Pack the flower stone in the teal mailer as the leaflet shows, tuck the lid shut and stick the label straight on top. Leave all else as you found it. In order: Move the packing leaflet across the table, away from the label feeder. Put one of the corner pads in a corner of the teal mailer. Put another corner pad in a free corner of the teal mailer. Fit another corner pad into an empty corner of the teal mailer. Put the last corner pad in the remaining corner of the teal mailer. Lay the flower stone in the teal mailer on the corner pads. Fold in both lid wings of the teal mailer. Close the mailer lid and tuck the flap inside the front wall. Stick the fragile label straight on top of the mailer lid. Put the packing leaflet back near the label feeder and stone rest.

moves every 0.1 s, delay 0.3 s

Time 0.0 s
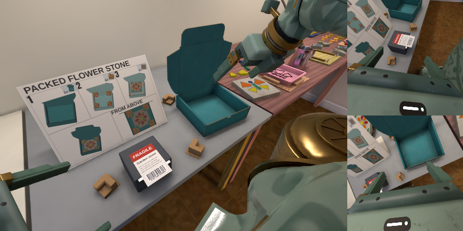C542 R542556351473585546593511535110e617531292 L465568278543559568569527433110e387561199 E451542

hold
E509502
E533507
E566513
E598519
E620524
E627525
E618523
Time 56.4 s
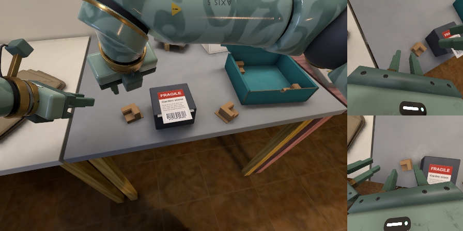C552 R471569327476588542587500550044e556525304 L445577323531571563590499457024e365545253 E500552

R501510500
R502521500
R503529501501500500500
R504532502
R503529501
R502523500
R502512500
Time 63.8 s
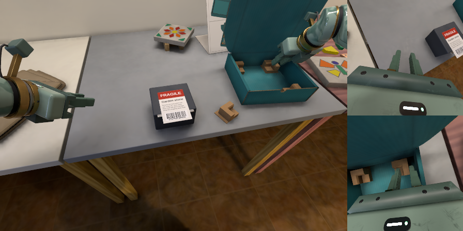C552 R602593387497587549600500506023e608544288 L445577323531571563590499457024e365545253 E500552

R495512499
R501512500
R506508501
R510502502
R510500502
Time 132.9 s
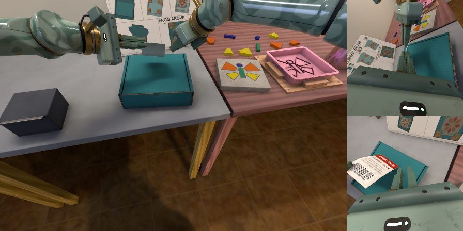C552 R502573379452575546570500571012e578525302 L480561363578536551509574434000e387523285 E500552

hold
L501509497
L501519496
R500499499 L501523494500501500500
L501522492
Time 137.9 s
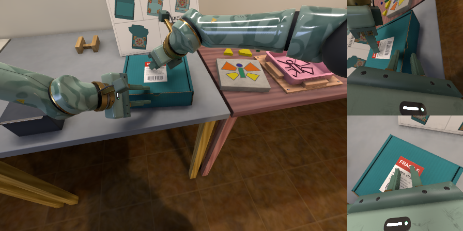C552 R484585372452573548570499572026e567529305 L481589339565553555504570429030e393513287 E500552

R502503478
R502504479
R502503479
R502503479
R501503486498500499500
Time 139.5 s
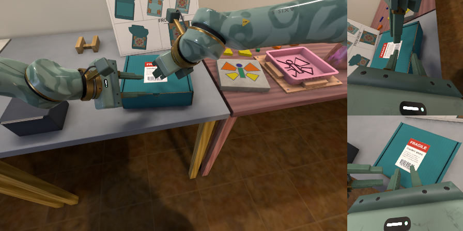C552 R494575350453574549573500569025e587517298 L477576340571548552515562423036e382515277 E500552

R539492491500505500540e531493479 L483487514491499483500
R539493491500505500540e531497477 L484487515492499483500
R540492490501505501524e532499476 L485487516492498483500
R540492490501505501500 L487488518492498484500
R540491491500505500500 L488489520492499484500
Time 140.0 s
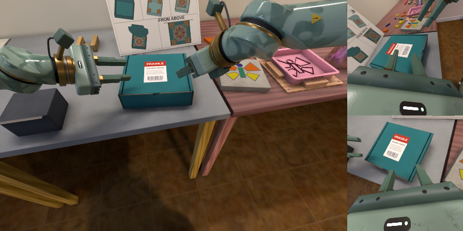C552 R513571345457572554578500563066e601514289 L468569346581534547531543415036e374527271 E500552

R539491491500505500500 L489490521492499484500
R536493492501505500500 L489490522492498483500
R531494493501504500500 L490490522492498483500e508511510
R518497495500502500500 L490491523492498484500e510509512
L490491523492498484500e511509513
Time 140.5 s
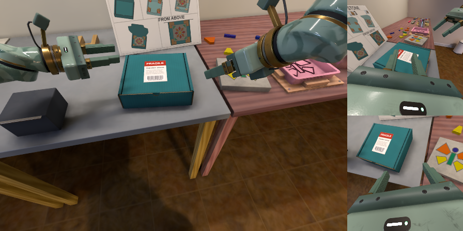C552 R534565339461571559584501555090e618515274 L460563356588515545543516411036e374537272 E500552

R500500500 L489492523492498483500
L489490524492498483500
L489490523492499484500
L489490523492499484500
L489491524491498484500
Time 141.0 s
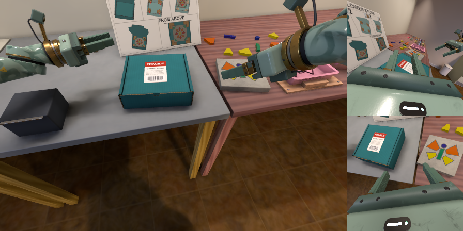C552 R542565338463570560585501552090e624517267 L454558371587492548546484413036e381544280 E500552

L489491523491498484500
L489492521493498485500
L491493517494498488500
L495496510497499493500
hold
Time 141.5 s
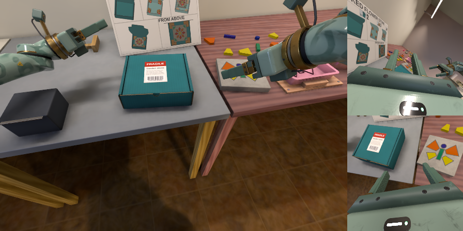C552 R542565338463570560585501552090e624517267 L449554383582477552540459418036e387548286 E500552

L500499500500499500500
L500499499
L500499499500500500500
hold
hold
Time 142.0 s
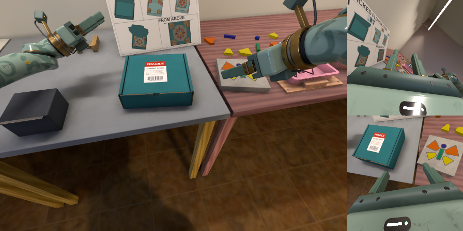C552 R542565338463570560585501552090e624517267 L446552388578470555536450421036e391550288 E500552

hold
hold
hold
L501499499
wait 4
B502503499
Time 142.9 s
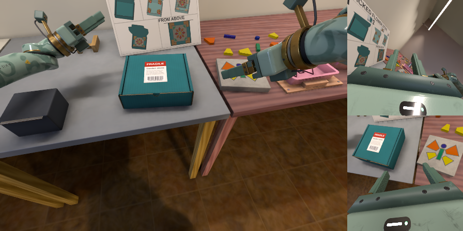C552 R542565338463570560585501552090e624517267 L447552388578470555536450421036e391550289 E500552

B505507497
R499500500 B507510496
B509513495
B511516494
B513519492
B515521491
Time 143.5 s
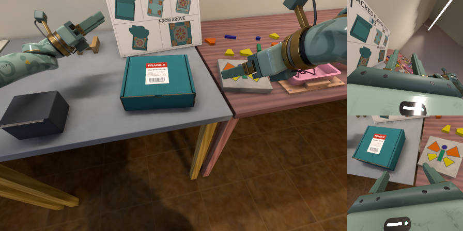C552 R542565338463570560585501552090e624517267 L446552388578470555536450421036e391550289 E500552

B517523490
B518526490
B519527489
B520528489
B520529488
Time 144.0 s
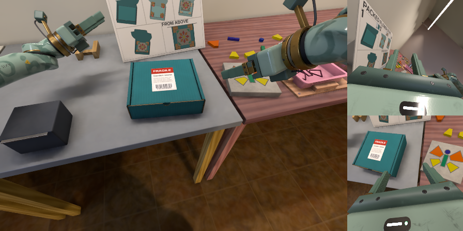C552 R542565338463570560585501552090e625517267 L446552388578470555536450421036e392550287 E500552

B521530488
B521531488
B521530488
B521529488
B520528488
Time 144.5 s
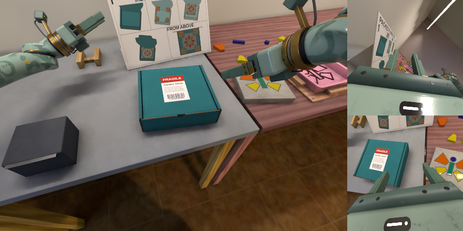C552 R542565338463570561585501552090e625517267 L446552388578470555536450421036e392550287 E500552

B519527489
B518526490
B516524491
B514521491
B513518492
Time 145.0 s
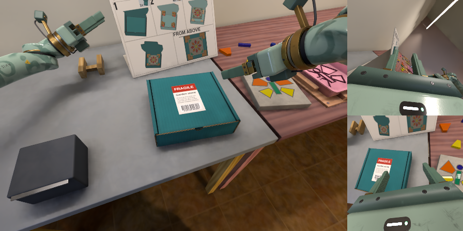C552 R542565338463570560585501552090e625517267 L447552388578470555536450421036e392550287 E500552

B511516494
B509513495
B507510496
B505506498
B502503499
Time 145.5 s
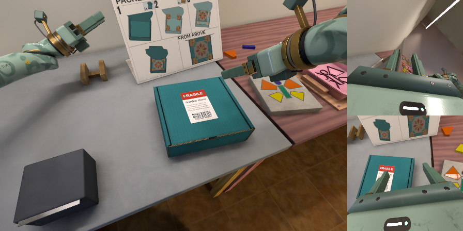C552 R542565338463570560585501552090e624517267 L447552388578470555536450421036e391550288 E500552

hold
hold
hold
hold
L512500504
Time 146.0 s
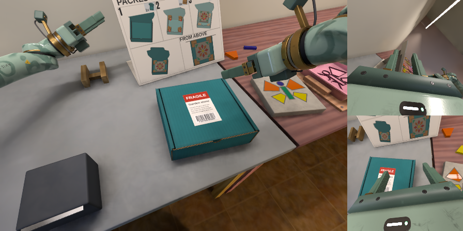C552 R542565338463570560585501552090e624517268 L446552388578470555536450421036e391550289 E500552

L524500509500499500500
L529501512
L528502512500499500500
L527501512
L526500511
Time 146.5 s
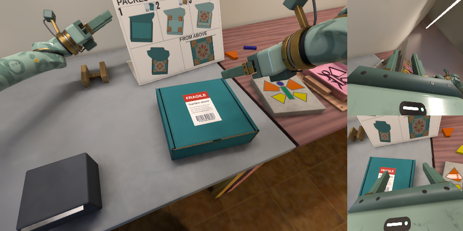C552 R542565338463570560585501552090e624517267 L453552391578470555536450422036e394551291 E500552

L523500510
L519500509
L514498507
L510497505
L505497503
